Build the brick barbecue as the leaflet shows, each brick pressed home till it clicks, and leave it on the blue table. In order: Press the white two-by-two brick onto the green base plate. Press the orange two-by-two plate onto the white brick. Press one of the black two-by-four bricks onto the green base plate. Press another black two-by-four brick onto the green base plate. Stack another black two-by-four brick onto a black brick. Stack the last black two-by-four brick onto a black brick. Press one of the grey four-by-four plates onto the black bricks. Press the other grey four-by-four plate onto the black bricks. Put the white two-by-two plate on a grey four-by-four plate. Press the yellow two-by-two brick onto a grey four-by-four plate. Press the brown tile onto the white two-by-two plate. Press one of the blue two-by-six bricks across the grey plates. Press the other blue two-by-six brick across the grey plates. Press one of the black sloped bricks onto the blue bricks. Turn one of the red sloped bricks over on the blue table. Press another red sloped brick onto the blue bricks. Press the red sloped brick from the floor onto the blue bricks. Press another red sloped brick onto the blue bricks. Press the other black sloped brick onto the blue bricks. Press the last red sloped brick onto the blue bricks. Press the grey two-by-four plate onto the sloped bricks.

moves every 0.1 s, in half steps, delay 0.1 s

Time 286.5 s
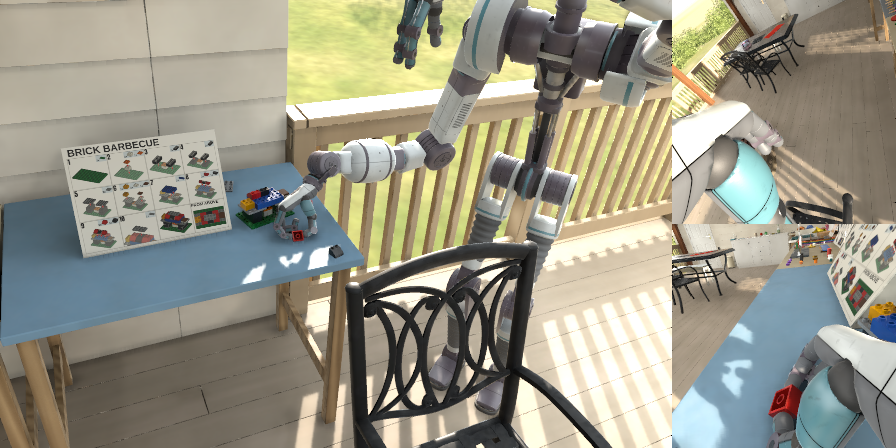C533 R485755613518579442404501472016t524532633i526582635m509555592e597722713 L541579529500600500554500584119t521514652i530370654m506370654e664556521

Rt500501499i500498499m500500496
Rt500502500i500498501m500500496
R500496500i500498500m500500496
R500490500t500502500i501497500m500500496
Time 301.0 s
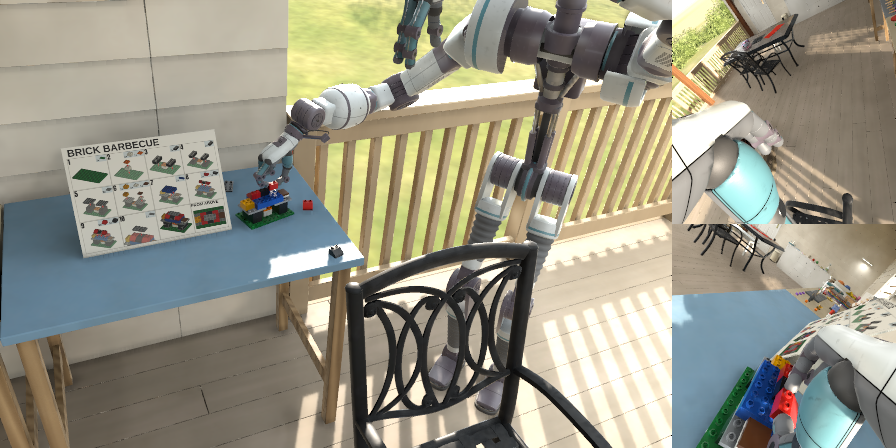C533 R460733652486599491425483437016t524532634i526582634m509555581e566688756 L541579529500600500554500584119t521514652i530370654m506370654e664556521

Rt500496501i499505501
Rt500497500
Rt500499500i499505501
hold
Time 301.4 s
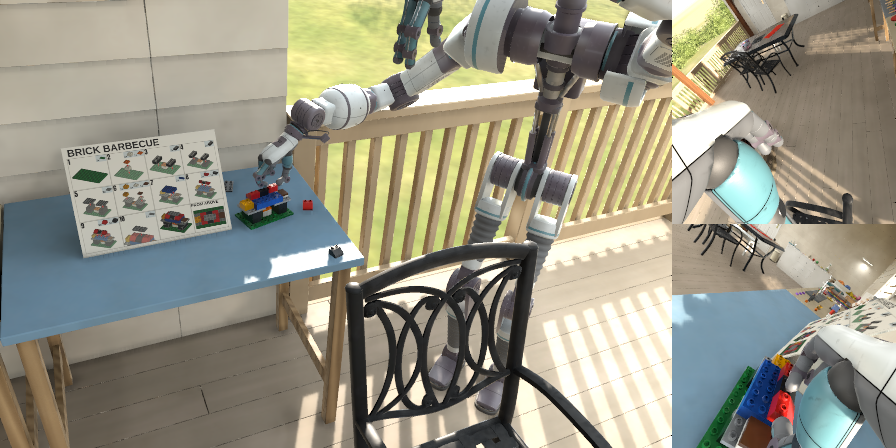C533 R460733652486599491425483436021t524528634i525585634m509555581e566688756 L541579529500600500554500584119t521514652i530370654m506370654e664556521

R500496500
R500490500
R499486499m500500502
R500486500i500499500m500499506
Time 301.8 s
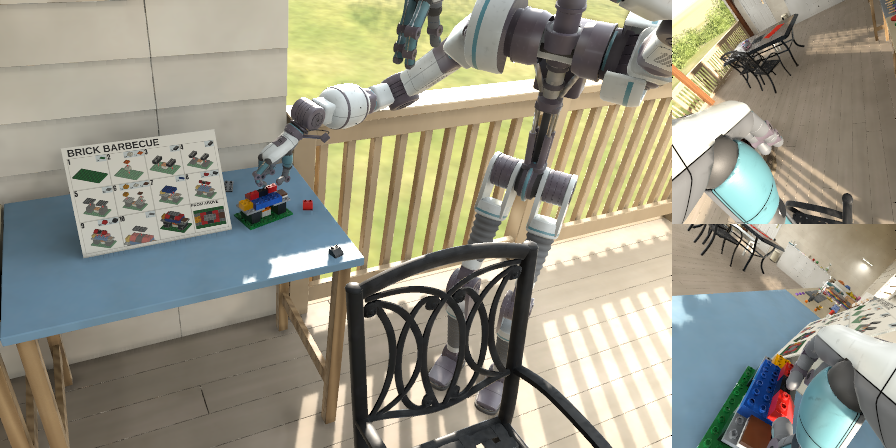C533 R460732652486599491425483436023t524528634i525588635m509555581e566687756 L541579529500600500554500584119t521514652i530370654m506370654e664556521

R500488500t500501500m500500507
Rt500501499m500500507
Rm500500506
hold
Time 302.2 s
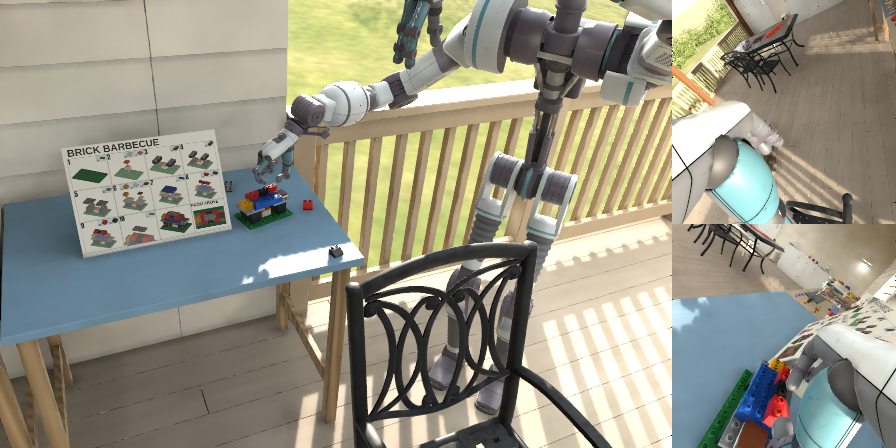C533 R460730652486599491425483437021t524529634i525587635m509555588e565687756 L541579529500600500554500584119t521514652i530370654m506370654e664556521

hold
R499500499503500497500t500503500i500497500
R496500499504500493500t500505500i500495500
R494500497506500492500
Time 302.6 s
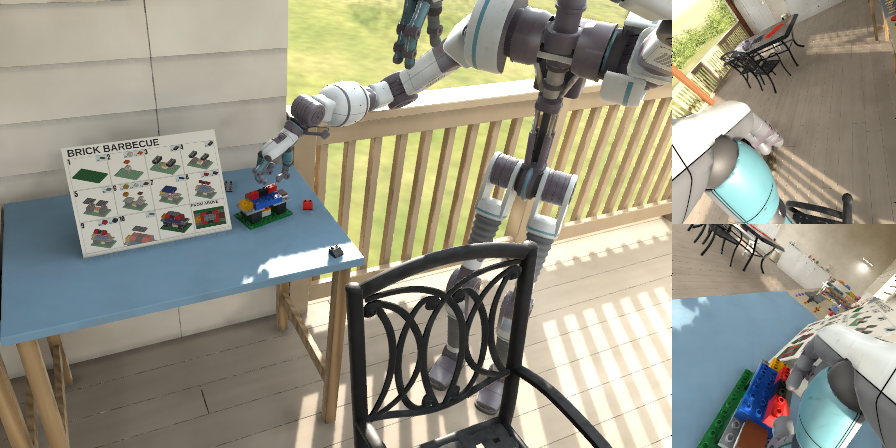C533 R460730652487599491424484436020t524530633i525586635m509554592e565686756 L541579529500600500554500584119t521514652i530370654m506370654e664556521

R496500499506500492500i500495500
R496500499504500493500i500495500
R496498499504500493500t500501500i501495500
R496500499503500492500t500502500i501495500
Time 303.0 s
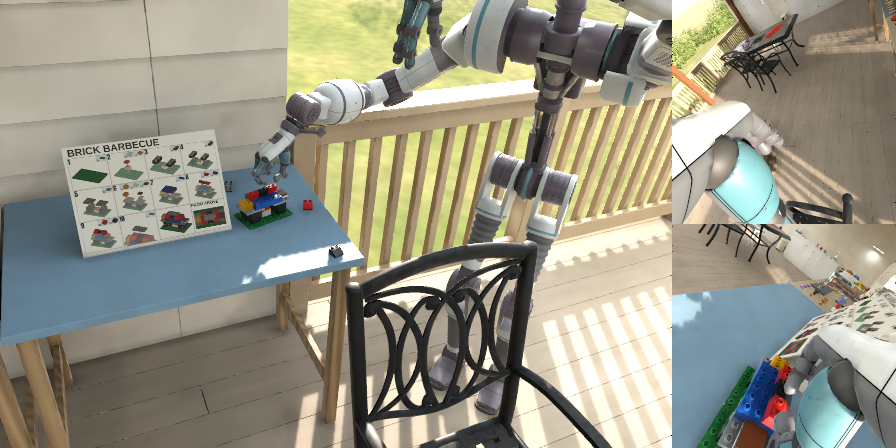C533 R460730651492600495424491436012t524534633i526580635m509554592e560684755 L541579529500600500554500584119t521514652i530370654m506370654e664556521

R496502499504500493500t500503500i500495500
R497508500503500494500t500504500i500495500
R500514500t500504500i500495500
R499520501t500504500i501495500
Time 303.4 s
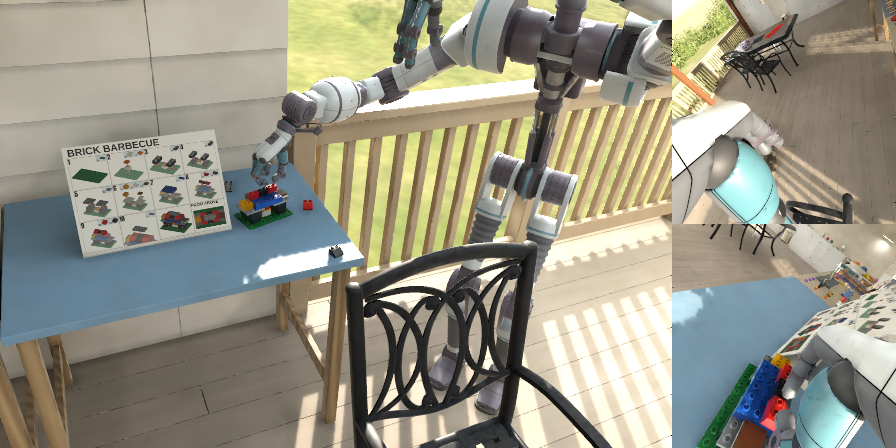C533 R459730651497600498423496436006t524537633i527573635m509554592e556682755 L541579529500600500554500584119t521514652i530370654m506370654e664556522

R497520503t500503501i500501500
R499524504t500503501i500501499
R497526506
R496526504t500501503
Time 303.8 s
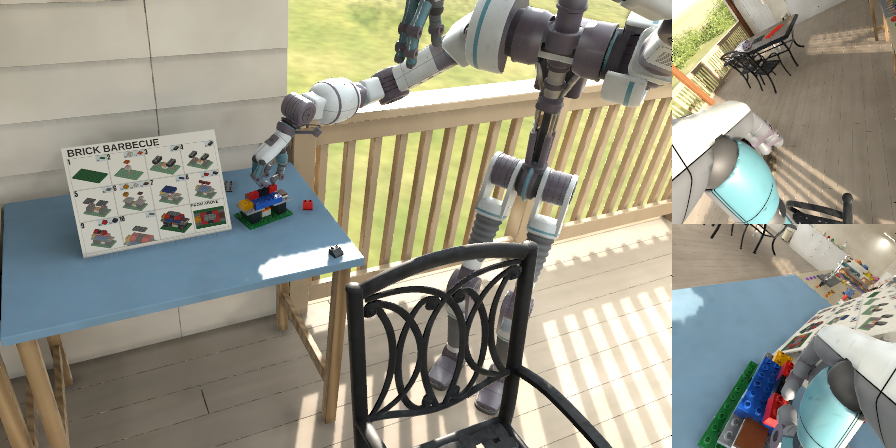C533 R459732652497600497423496436000t524543631i527572636m509554592e556682754 L542579529499600500554500584119t521514652i530370654m506370654e664556522

R494522503t500501503
R497508500i500500501
R499490499
R494472503t500501503
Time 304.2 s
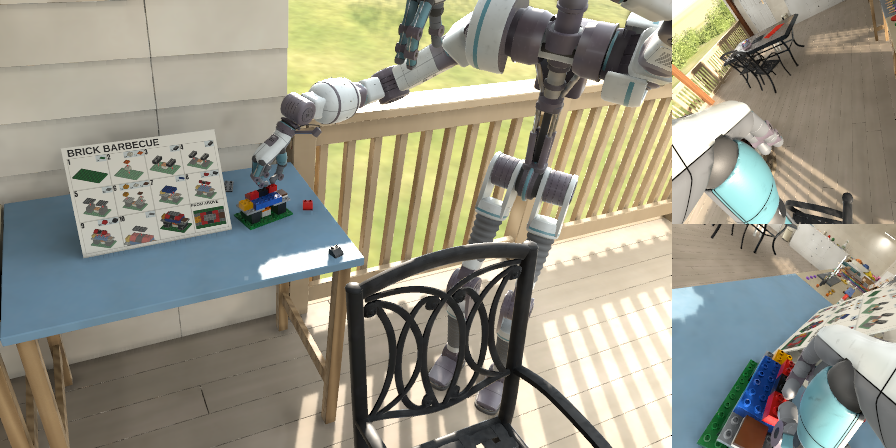C533 R459732652498600498423497436000t524545631i527573635m509554592e556682754 L542579529500600500554500584119t521514652i530370654m506370654e664556521

R490458507t500503501
R494466508t500504500
R499484504t500504500
Rt500504500
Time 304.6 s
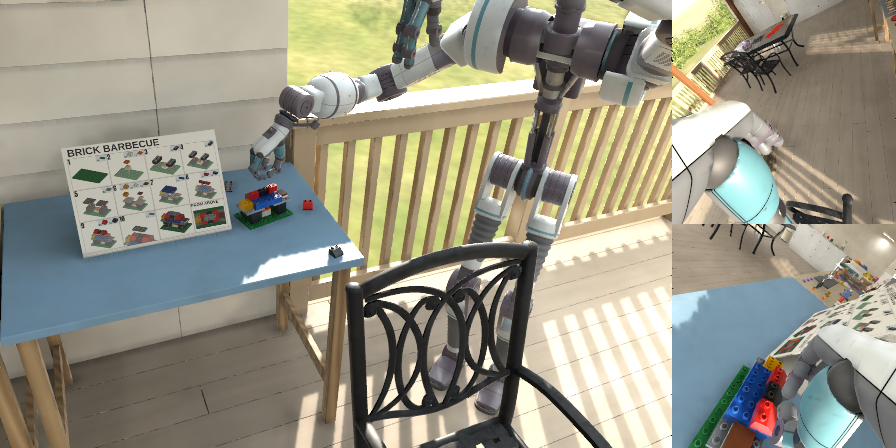C533 R457726653497600497423496436000t524548633i527573636m509554592e555680756 L541579529500600500554500584119t521514652i530370654m506370654e664556522

Rt500501499i500496498
Rt501506496i502491496m500500497
Rt500501500i500497500m499500501
Ri500497501
